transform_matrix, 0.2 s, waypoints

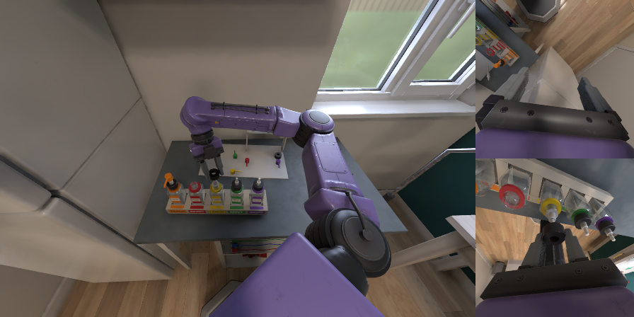R 435 -196 220, -37 5 -93, -14 -99 0, 38. L 380 249 533, 0 0 -100, 0 100 0, 94. Base. Head -38 46. Camera 114 -49 653, 55 -43 -72, -61 -79 0
right matrix: 0.916 -0.144 -0.374 0.435 -0.133 -0.990 0.054 -0.196 -0.377 0.001 -0.926 0.220; gripper: 0.038
left matrix: -1.000 0.000 0.001 0.380 0.000 1.000 0.001 0.249 -0.001 0.001 -1.000 0.533; gripper: 0.094
base: 0.000 0.000 0.000
head: -0.661 0.804

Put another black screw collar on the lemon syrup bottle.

right matrix: 0.916 -0.145 -0.373 0.435 -0.134 -0.990 0.055 -0.196 -0.377 -0.001 -0.926 0.218; gripper: 0.033
left matrix: -1.000 0.000 0.001 0.379 0.000 1.000 0.001 0.250 -0.001 0.001 -1.000 0.534
